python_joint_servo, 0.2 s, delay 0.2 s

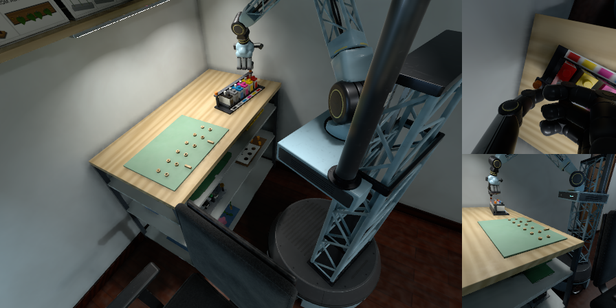R joints 32 46 33 90 -56 47 -96, 838 -208 962, 20 -29 -94, -53 77 -35, 0, tips 0 0 176, 30 14 133, 0 15 132, -30 14 133. Torso joints 516. Base. Camera -237 684 1606, 60 -38 -70, -61 -79 -9
arm.servo_j([0.559, 0.810, 0.582, 1.579, -0.986, 0.829, -1.671])
arm.gripper.move(0.000)
arm.move_thumb(0.000, 0.000, 0.176)
arm.move_index(0.030, 0.014, 0.133)
arm.move_middle(0.000, 0.015, 0.132)
arm.move_ring(-0.030, 0.014, 0.133)
torso.move(0.516)
base.move(0.000, 0.000, 0.000)

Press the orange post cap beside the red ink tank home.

arm.servo_j([0.569, 0.829, 0.570, 1.566, -0.999, 0.812, -1.680])
arm.move_middle(0.000, 0.014, 0.132)
arm.move_ring(-0.030, 0.015, 0.133)
